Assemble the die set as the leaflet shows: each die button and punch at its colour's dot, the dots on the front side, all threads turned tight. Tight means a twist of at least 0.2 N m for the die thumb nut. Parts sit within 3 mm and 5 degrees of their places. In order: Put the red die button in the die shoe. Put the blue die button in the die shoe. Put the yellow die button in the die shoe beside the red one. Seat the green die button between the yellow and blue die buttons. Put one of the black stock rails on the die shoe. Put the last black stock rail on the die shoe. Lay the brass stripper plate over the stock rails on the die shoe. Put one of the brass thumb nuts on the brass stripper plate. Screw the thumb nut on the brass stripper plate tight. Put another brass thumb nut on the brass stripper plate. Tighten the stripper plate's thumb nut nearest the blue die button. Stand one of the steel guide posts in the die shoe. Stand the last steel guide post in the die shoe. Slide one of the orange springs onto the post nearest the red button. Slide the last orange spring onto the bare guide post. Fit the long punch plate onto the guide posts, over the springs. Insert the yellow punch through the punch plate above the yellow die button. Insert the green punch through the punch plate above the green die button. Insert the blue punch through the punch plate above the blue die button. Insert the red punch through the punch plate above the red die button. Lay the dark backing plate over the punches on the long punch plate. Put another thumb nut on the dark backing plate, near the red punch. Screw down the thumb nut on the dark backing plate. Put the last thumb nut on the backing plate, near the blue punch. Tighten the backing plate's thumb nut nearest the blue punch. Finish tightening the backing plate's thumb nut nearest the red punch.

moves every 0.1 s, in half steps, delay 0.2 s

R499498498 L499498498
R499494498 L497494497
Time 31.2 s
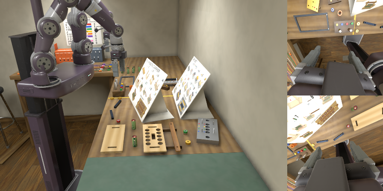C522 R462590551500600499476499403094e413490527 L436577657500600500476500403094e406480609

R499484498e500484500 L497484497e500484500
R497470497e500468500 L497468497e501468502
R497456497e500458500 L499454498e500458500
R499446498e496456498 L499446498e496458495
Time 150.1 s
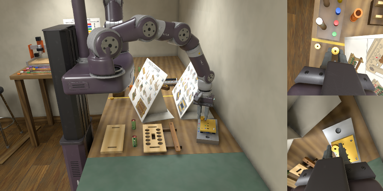C522 R571641508500600501578500437024e532530487 L457637613499595531600500501024e457513596

R497498497501612502500
R497498497501586502500
R497498497500556500500
R497498497500542500500
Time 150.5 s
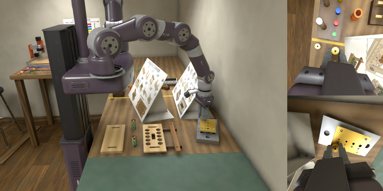C522 R571641508500600501512501401024e532530487 L457637613499595531600500501024e457513595

R497498497500540500500
R497498497501538502500
R497498497501542502500
R497498497498570501500e504500502
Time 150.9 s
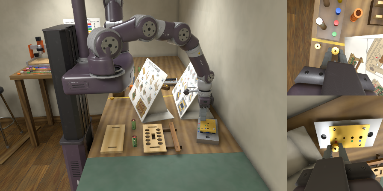C522 R571641508500600501482501402024e532530487 L457637613499595531600500501024e457513595

R497498497498592501510
R497498497500566500507
R497498497500526500500
hold
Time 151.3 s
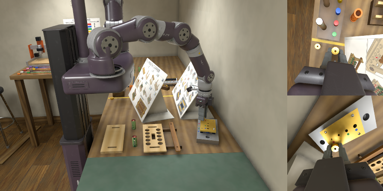C522 R571642508500600500438500422034e533529488 L457637613499595531600500501024e457513596

R500498500502492499500
R500498500502452499500
R499498498500408500500
R497500497500386500500
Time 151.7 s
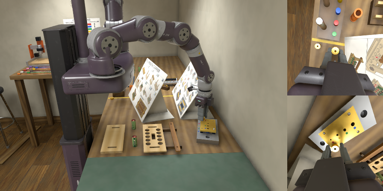C522 R571641508500600501439501421031e533529488 L457637613499595531600500501024e457513596

R497500497500382497500
R499498498500382497500
R499496498499382498500
R499498498499382498500
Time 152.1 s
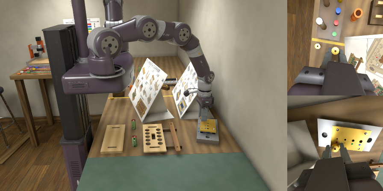C522 R571642508501600501527501404031e533529487 L457637613499595531600500501024e457513596

R499498498500382500500
R497498497500382500500
R497498497500382497500
R499498498500382497500
